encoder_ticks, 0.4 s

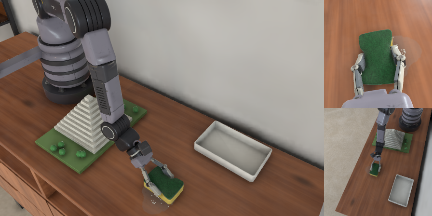R joints 21 72 99 154 42 5, 549 -152 865, 77 1 -64, 3 -100 1, 49. Camera 803 -514 1530, -43 61 -67, 81 59 1
2292,2865,3175,3798,2524,2100,49

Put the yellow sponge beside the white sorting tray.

2290,2862,3214,3815,2553,2083,47
